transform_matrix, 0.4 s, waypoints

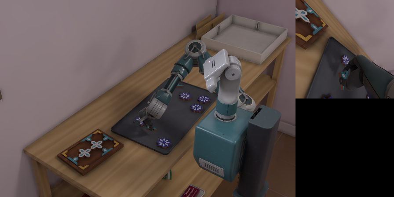R 465 -89 902, -6 -27 -96, 96 -29 2, 8, tips 15 30 124, 15 61 125, 6 45 63, -10 42 56, -22 41 51. Base. Camera -396 1088 2091, 48 -66 -58, -81 -59 0
matrix: 0.282 0.957 -0.063 0.465 0.919 -0.288 -0.270 -0.089 -0.276 0.018 -0.961 0.902; gripper: 0.008; thumb: 0.015 0.030 0.124; index: 0.015 0.061 0.125; middle: 0.006 0.045 0.063; ring: -0.010 0.042 0.056; little: -0.022 0.041 0.051
base: 0.000 0.000 0.000

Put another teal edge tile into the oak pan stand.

matrix: -0.171 0.983 0.067 0.518 0.948 0.183 -0.259 -0.015 -0.266 0.020 -0.964 0.901; gripper: 0.000; thumb: 0.016 0.042 0.121; index: 0.017 0.051 0.122; middle: 0.006 0.045 0.062; little: -0.022 0.042 0.051
